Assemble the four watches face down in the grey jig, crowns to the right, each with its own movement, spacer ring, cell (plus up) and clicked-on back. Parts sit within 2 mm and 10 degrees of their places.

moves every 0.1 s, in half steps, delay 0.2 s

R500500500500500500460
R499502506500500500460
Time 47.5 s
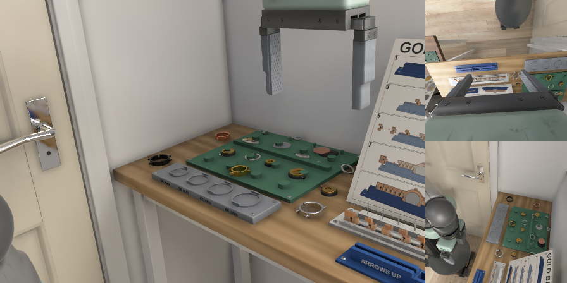C521 R527539381500600500433500574110e438470365

R497504514500500500460
R492506529500500500471
R490510547
R487516565
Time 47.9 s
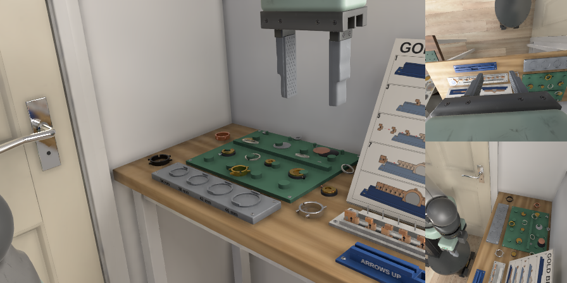C521 R526540383500600500433500574044e438470366

R484520582
R480520594
R477520598
R478522600
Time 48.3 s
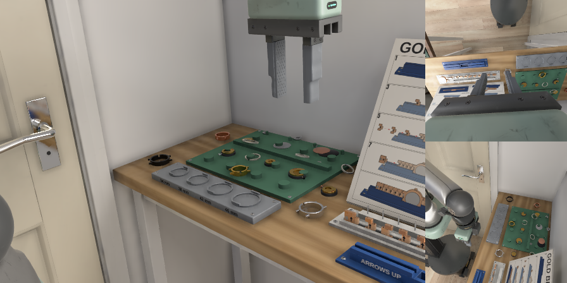C521 R523544398500600500433500574041e439470367

R478522600
R478524600
R478526600
R478528600
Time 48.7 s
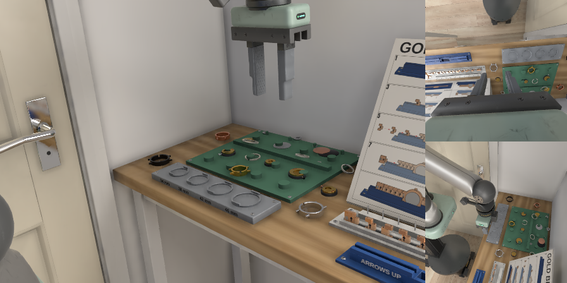C521 R518548421500600500433500574041e443471372

R479532597
R480538594
R480542594
R481550588
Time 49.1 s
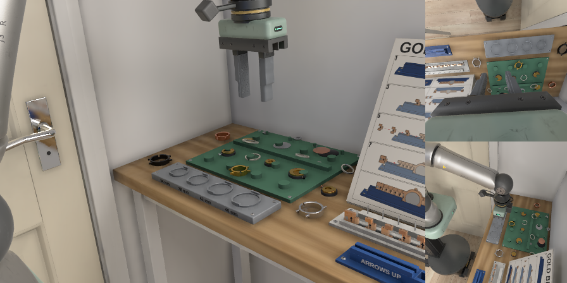C521 R513555442500600500433500574041e450474379

R483558580
R486562564
R490564544
R495556525
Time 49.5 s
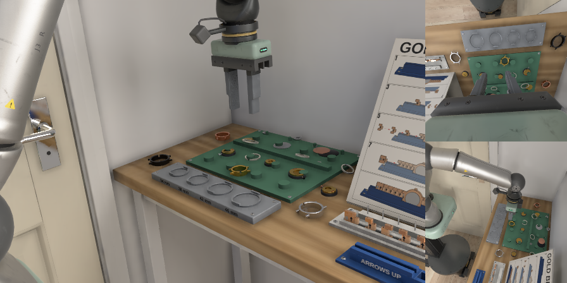C521 R509567461500600500433500574041e459480390

R497542514
R499526506
R500516500
R500508500e508504497
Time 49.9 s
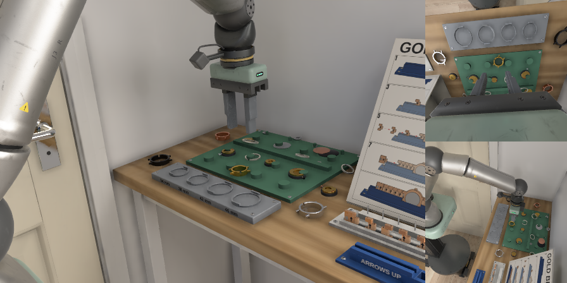C521 R508578466500600500433500574041e463484396

R500504500
hold
hold
hold
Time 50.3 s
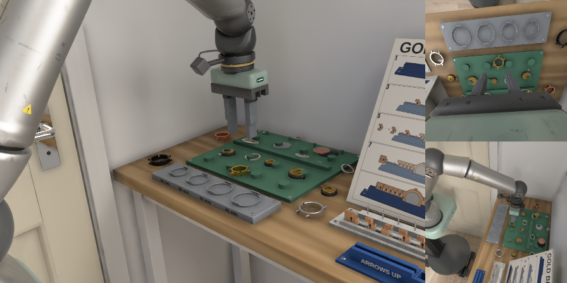C521 R508580466500600500433500574041e464485396

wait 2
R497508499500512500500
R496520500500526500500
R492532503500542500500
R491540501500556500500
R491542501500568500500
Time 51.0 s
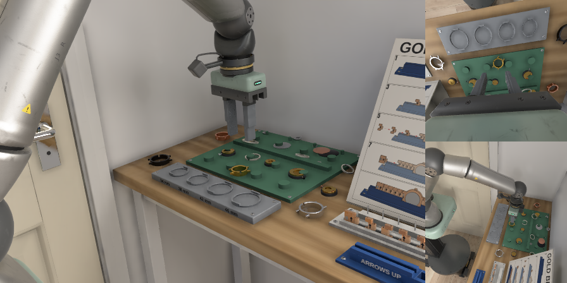C521 R508582467500600500440500580041e464485397

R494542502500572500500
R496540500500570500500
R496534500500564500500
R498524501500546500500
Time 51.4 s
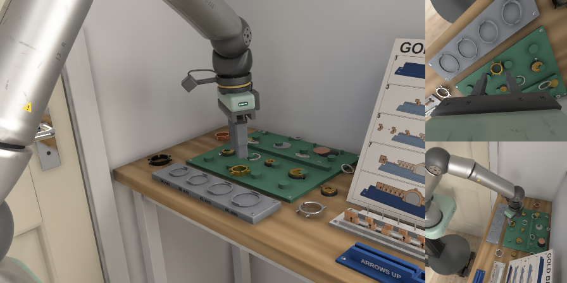C521 R506591467500600500485500599041e463487401

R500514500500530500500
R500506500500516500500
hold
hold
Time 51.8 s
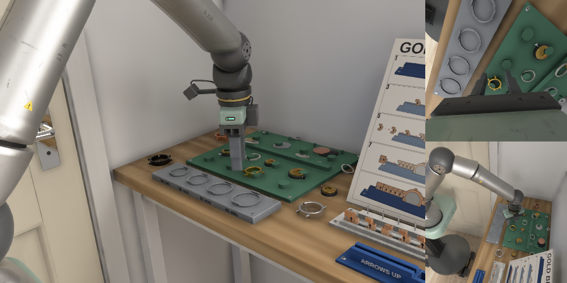C521 R506597467500600500522500598041e462488405

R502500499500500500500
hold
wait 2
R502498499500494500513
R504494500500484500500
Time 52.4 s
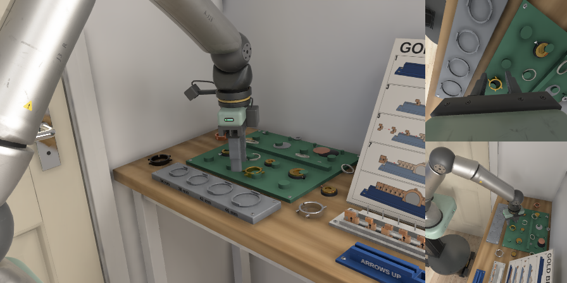C521 R506597467500600500524500597041e462488405

R508494497500472500500
R508498497500460500500
R508498495500450500500
R508498495500442500500
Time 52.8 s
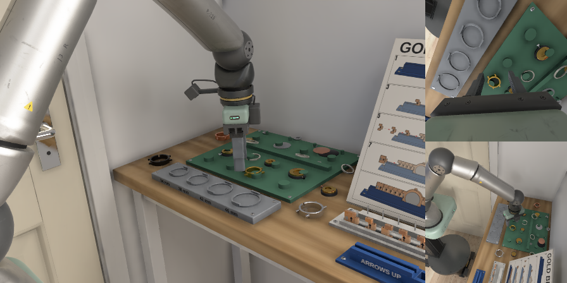C521 R507596466500600500509500600054e463488404

R509498496500436500500
R508500497500434500500e525506484
R509500496500432500500
R511500495500430500500
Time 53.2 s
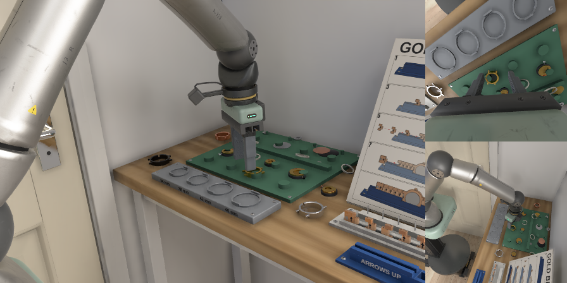C521 R509596466500600500464500593054e466489402

R509502496500434500500
R509502496500440500500
R509502496500448500500
R508502497500456500500
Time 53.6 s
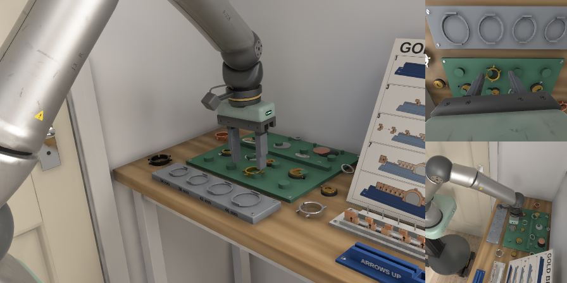C521 R511596465500600500423500563054e471490398

R505504497500468500500
R503504498500482500500
R502504499500492500500
R502502499500496500500
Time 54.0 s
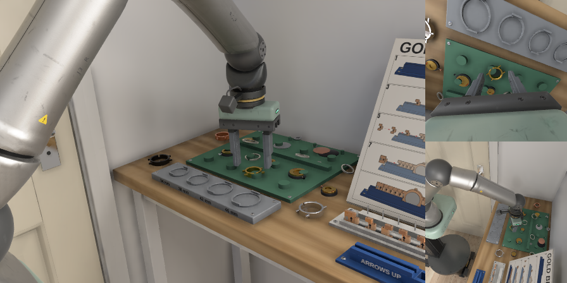C521 R512596464500600500407500538054e474491396

hold
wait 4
R498502501
R498504501
R500508500
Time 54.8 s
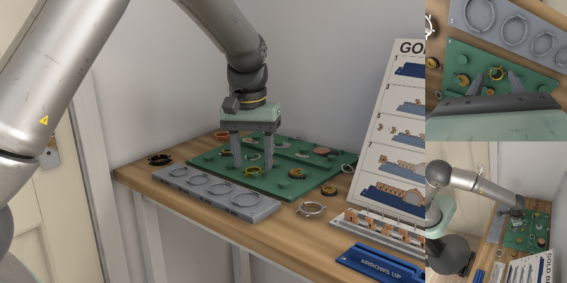C521 R513597464500600500406500535054e474492396

R500510500
R498510501
R500510500
R500508500
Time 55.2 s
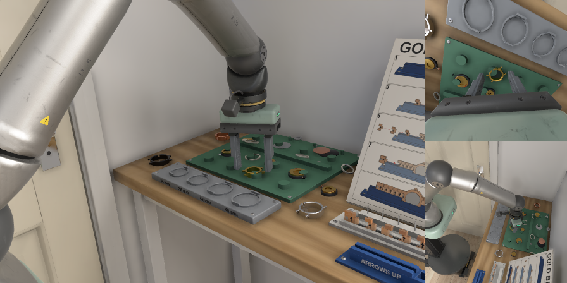C521 R513598464500600500406500535054e475492397

R500504500
R500502500
R502502499500500500489
hold
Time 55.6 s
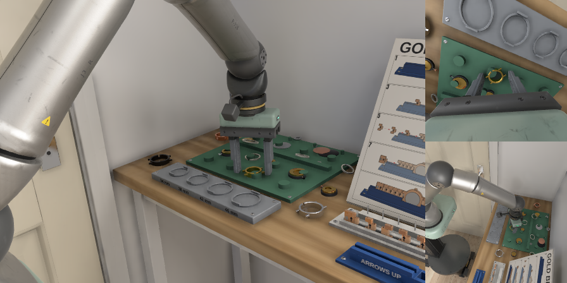C521 R512600464500600500406500535054e475493397

hold
hold
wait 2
R500494500
R497488499
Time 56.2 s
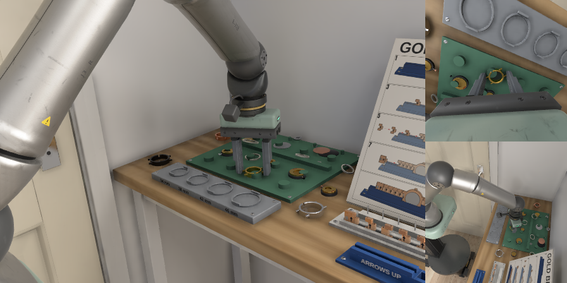C521 R513600464500600500406500535046e475493397

R496480500
R492474503500496500500
R477472505500490500500
R455472508500482500500
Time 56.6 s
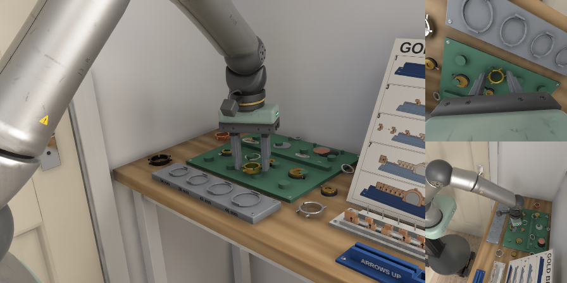C521 R512597464500600500406500535046e474492397

R431476511500474500500
R414484515500470500500
R405492518498466501500
R403498520498464501500
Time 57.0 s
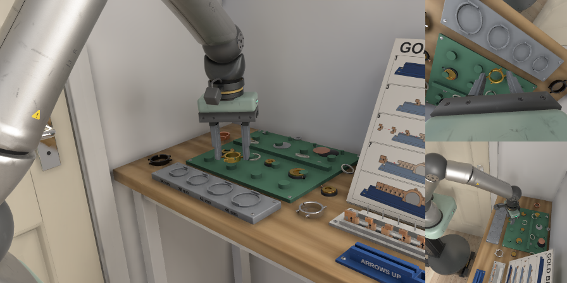C521 R500591466500600500402500520046e469487395

R414508515501464502500
R429512512501466502500
R449516509500468500500
R467518507500472500500
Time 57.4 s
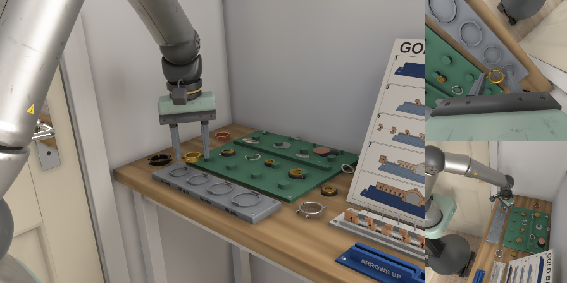C521 R480592470500600500400500493046e462484396

R482514502500480500500e512508504
R496508500500488500500e512506500
R500504500
hold
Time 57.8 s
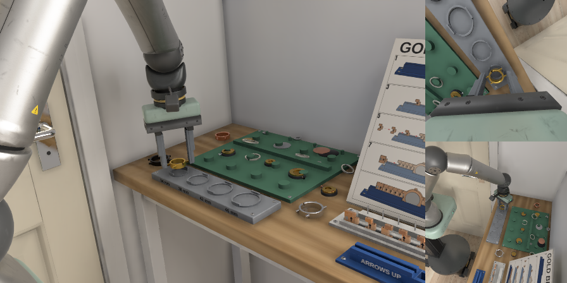C521 R474595471500600500403500474046e462485397

R500502500
hold
hold
hold
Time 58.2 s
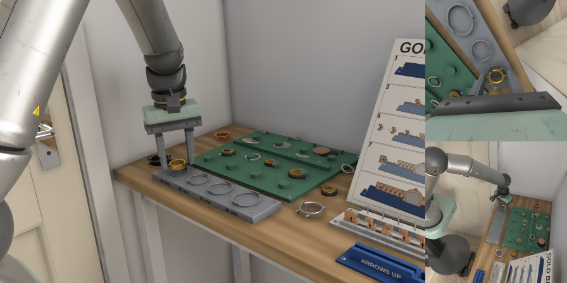C521 R474596471500600500404500473046e463485397

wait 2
R500502500
R500504500
R501506497
R501508497500502500500
R500510500
R498508501
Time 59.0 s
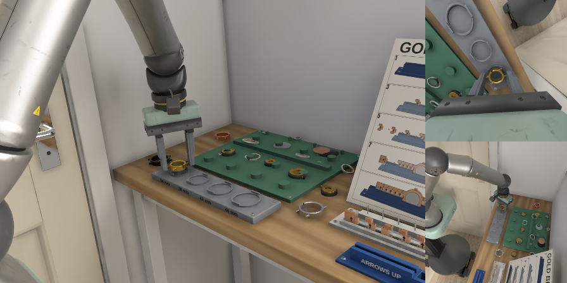C521 R474596471500600500404500473046e463485398

R500506500
R500504500
R500504500
hold
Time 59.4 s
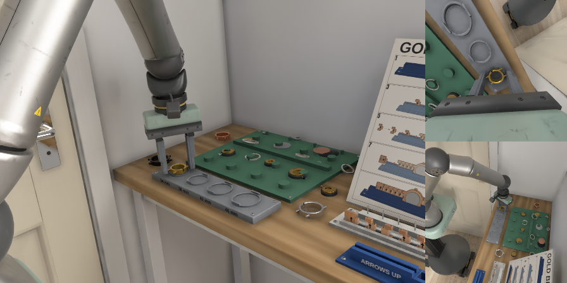C521 R474598471500600500403500474046e464486398

hold
R500504500501496502500
R500504500501492502500
R498504501498492501500
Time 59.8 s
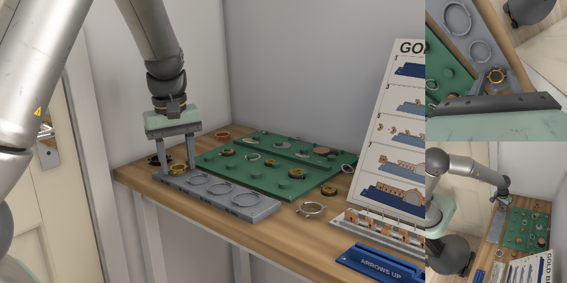C521 R474598471500600500403500474046e464486399

hold
R497502499500502500500
R497502499500510500500
R499502498500516500500
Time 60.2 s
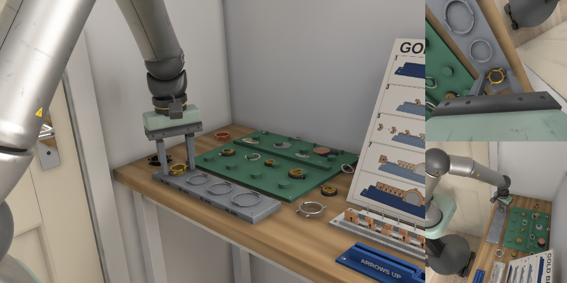C521 R474599471500600500405500470046e464486399

R499502498501518502500
R499500498501512502500
R501500497
R502500499498494501500
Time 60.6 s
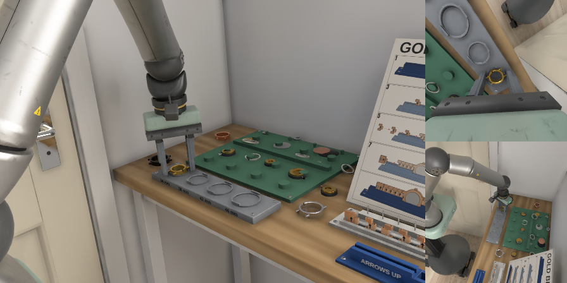C521 R474599470500600500402500480046e463486399

R502500499498484501500
R503500501500480500500
R503498501502482499500
R502498503499488498500
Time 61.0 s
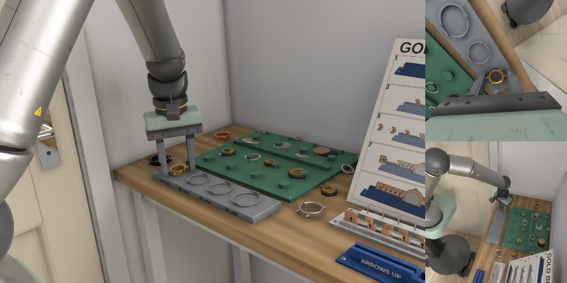C521 R474599470499600500403499476046e464486399

R502500503499496498500
R499500503500506500500
R499500503502514499500
R498500501502518499500
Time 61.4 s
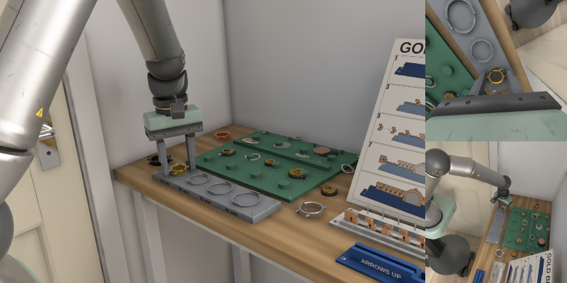C521 R474599471500600499405500468046e465487399

R498500501500516500500
R497500499
R497500499500500500500
R499500498501494502500
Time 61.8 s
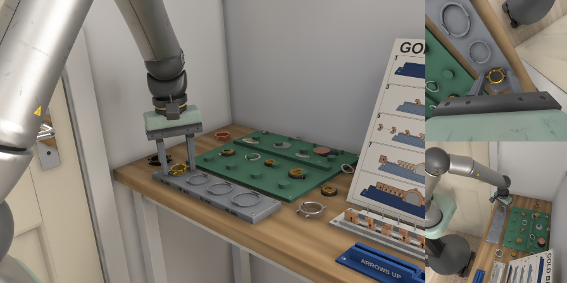C521 R474599471500600500402500478046e463486399

R502500499501492502500
R502500499500494500500
R500500500
hold
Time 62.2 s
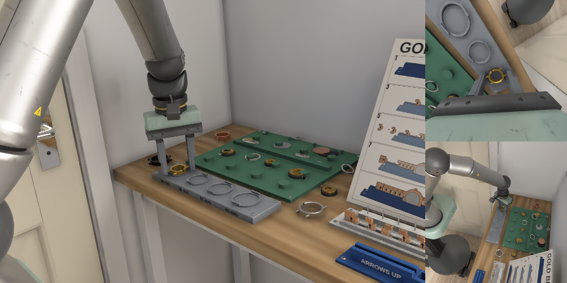C521 R474599471499600500403499475046e464486399

hold
R500500500500500500510
R500500500500500500506
hold
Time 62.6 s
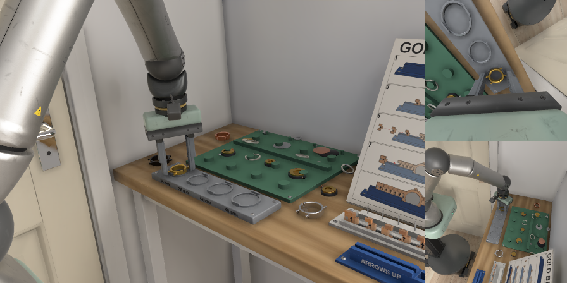C521 R474599471500600500403500474049e464486399

hold
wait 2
R500496500
R500490500
R501480502
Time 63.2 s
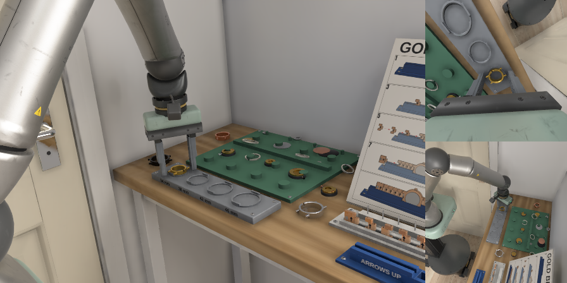C521 R474599471500600500403500474052e464486399

R503474508500502500493
R511472524500504500500
R518474543500506500500
R527480564500510500500
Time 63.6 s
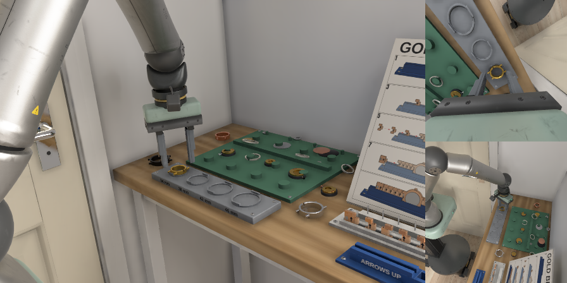C521 R475594472500600500403500475045e463485398

R535484580500512500500
R540490591500514500500
R540494596500514500500
R540500596500516500500
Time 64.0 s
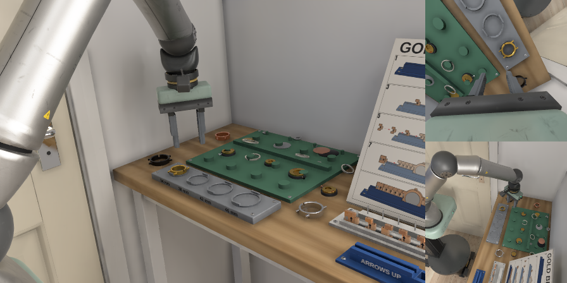C521 R481590487500600500401500483045e466490405

R542506594502516499500
R542512594502516499500
R538516592502516499500
R535524580502516499500
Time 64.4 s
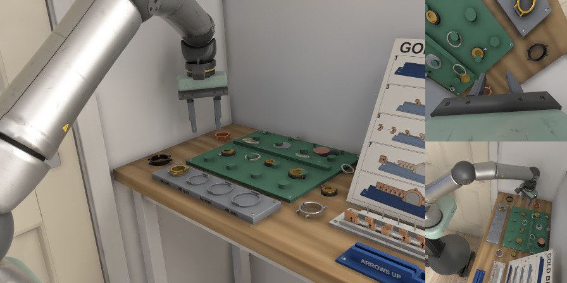C521 R490590508499600500400499495045e470505421

R528526563502514499500
R518528543500512500500
R510524527499510498500
R506518513501506497500
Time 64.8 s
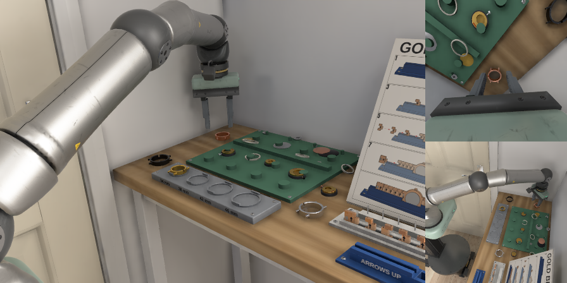C521 R497595524499600500400499506045e469526437

R503510505502504499500
R501504502
hold
hold
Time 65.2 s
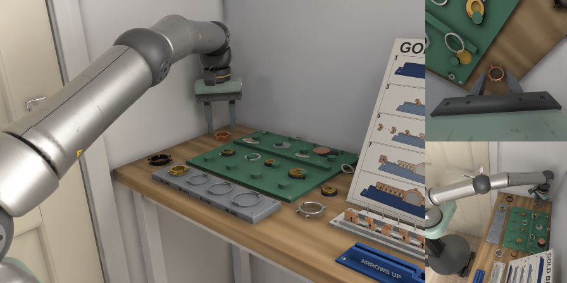C521 R498598526500600500401500511045e468534442

R500500500
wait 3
R500502500
R499504498500502500500
R501508497
R502508499
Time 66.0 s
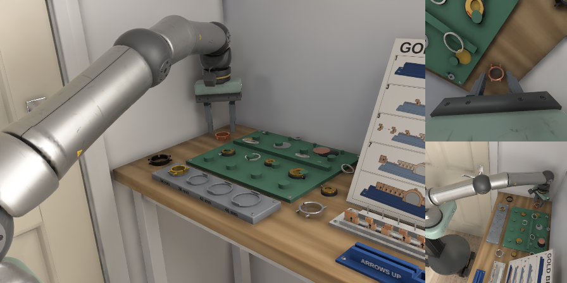C521 R498599526500600500401500511045e468534442

R500510500
R500510500
R500508500
hold
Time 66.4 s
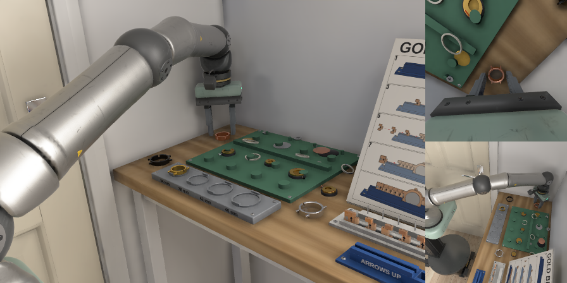C521 R498601526500600500401500512045e468534441

R500502500
R500500500500500500488
hold
hold
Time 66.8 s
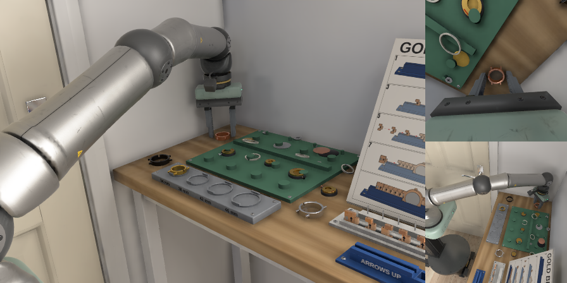C521 R498602526500600500401500512045e468534441

hold
hold
R500500500500500500496
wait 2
R500494500
R499488498
R500478496500502500500
R498470489500504500500
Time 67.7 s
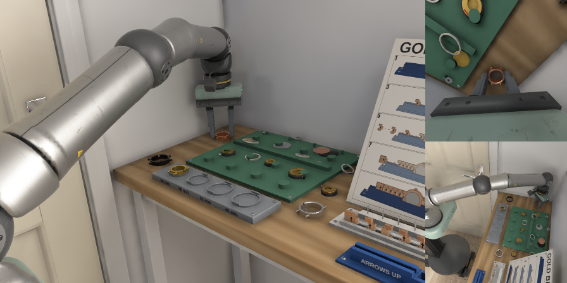C521 R498601526500600500401500512037e468534441

R494464468500508500500
R489462445500512500500e517412441
R485468422500516500500e517398423
R482476405500520500500
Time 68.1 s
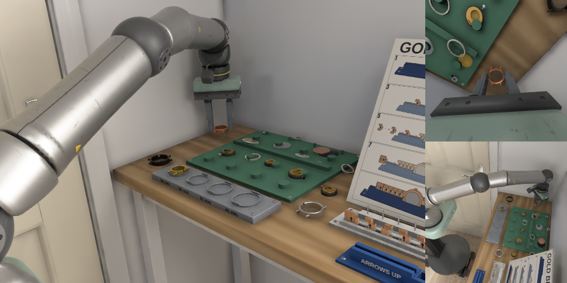C521 R497595523500600500401500515037e469526438

R477482394498524501500
R477488391498526501500
R478494393499528503500
R477498391499528503500
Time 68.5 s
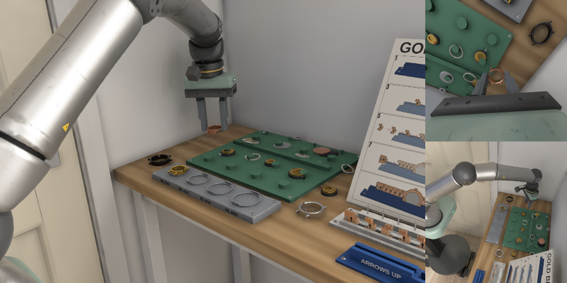C521 R493589503501600500405500530037e470503420

R477504391498528501500
R478508395497528499500
R480512406498526501500
R482518421498522501500
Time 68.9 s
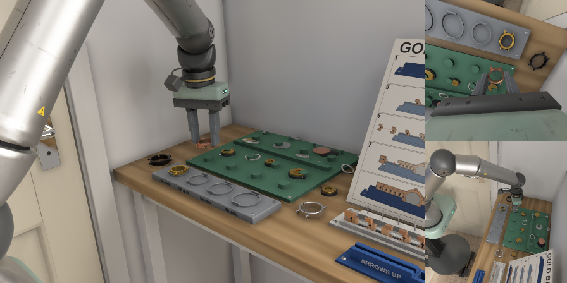C521 R488589479500600501413500550037e463488403

R488520444498520501500
R493520464500516500500
R497516481500512500500
R498510494
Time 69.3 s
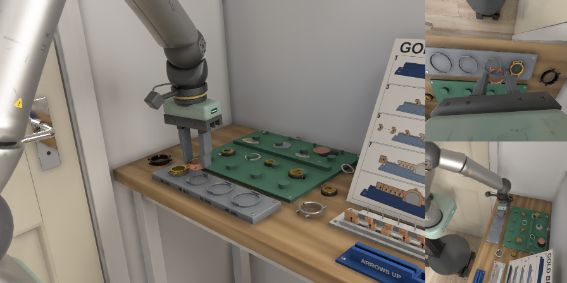C521 R484593462500600500424500564037e457481394

R500504500500502500500
R500502500500502500500
hold
hold
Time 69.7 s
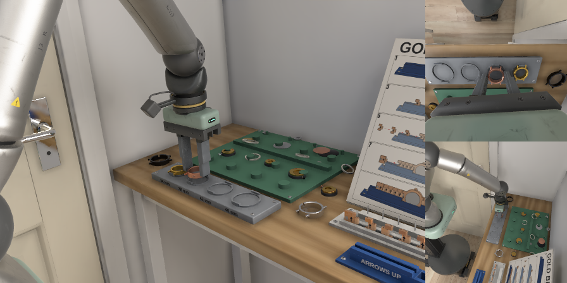C521 R484595459500600500427500569037e457480394

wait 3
R500502500
R500504500
R500508500
R500510500
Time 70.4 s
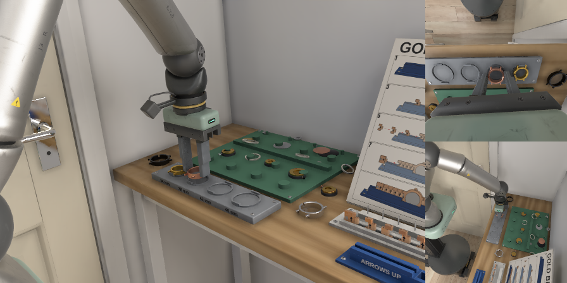C521 R484596459500600500428500569037e457480394

R500510500
R500510500
R500508500
R500504500
